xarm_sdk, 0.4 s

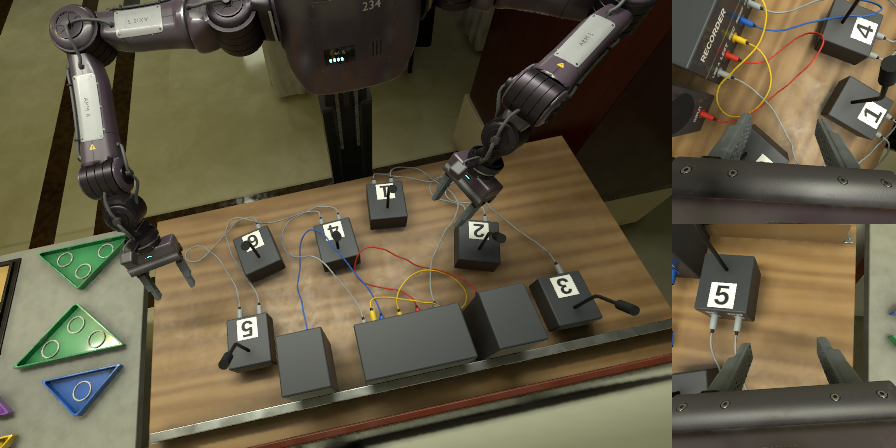R 447 -516 170, 53 9 -84, 17 -99 0, 70. L 431 135 239, 13 -39 -91, -95 -31 0, 70. Base. Camera 803 -125 976, -47 1 -88, 19 98 -9
right.set_servo_cartesian([447.1, -516.0, 170.1, -180.0, -32.9, 9.8])
right.set_gripper_position(544)
left.set_servo_cartesian([430.8, 135.0, 238.6, -179.8, -24.0, -72.1])
left.set_gripper_position(539)
base.move(0.0, 0.0, 0.0)

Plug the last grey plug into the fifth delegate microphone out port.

finish()
